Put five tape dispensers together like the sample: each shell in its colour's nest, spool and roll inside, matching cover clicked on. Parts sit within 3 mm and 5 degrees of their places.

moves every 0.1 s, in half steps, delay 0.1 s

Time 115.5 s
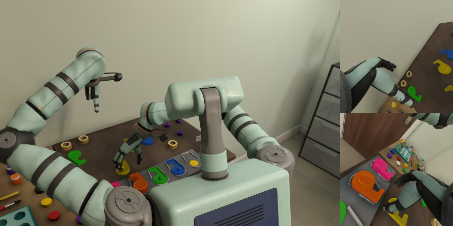C529 R476656436501600500414500448059t513504605i518575606m503575605e563617473 L447607453500600500543500410081t513510603i518411604m503410605e421597377

R479516529502504501500
R493512512
R499508502
hold
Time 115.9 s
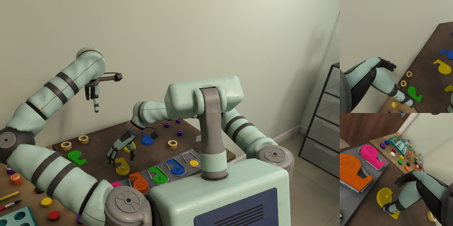C529 R472659441501600500413500450060t513503605i518575606m503575605e561620473 L447607453500600500543500410081t513510603i518411604m503410605e421597377

hold
R504500498
R503512499
R502524501499500502500t500503500i500499500m500497500
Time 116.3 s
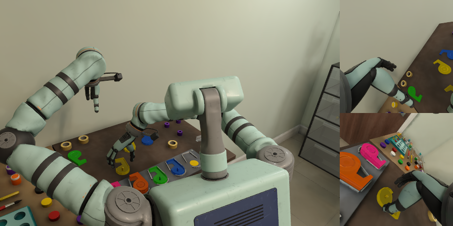C529 R472661441500600500413500451060t513503605i518575606m503575605e561621473 L447607453500600500543500410081t513510603i518411604m503410605e421597377

R502530501t500508500i500493500m500492500
R502528501t500501500i500501500m500499500
R501516498t500506500i500497500m500499500
R502506497t500501500m500498500
